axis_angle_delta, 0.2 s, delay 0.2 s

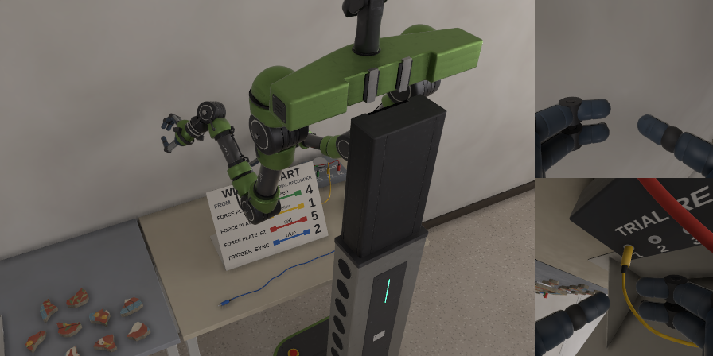R 536 68 126, -41 62 -67, -65 -71 -26, 22, tips 0 -20 130, 12 18 131, -12 19 131. L 622 388 433, 83 43 -35, -55 55 -63, 22, tips 0 20 129, 12 -19 131, -12 -19 130. Base. Camera -890 757 1487, 68 -35 -65, -48 -88 -3

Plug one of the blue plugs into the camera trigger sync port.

right position: 0.0 -1.7 4.2; rotation: -0.16 -0.77 0.62 26.2; gripper: 2.3; thumb: 0.0 0.0 0.0; index: 0.0 0.0 0.0; middle: 0.0 0.0 0.1
left position: 0.0 0.0 0.0; rotation: -0.61 0.79 0.09 0.1; gripper: 2.2; thumb: 0.0 0.1 0.0; index: 0.0 0.0 0.0; middle: 0.0 -0.1 0.0
base: 0.0 0.0 0.0
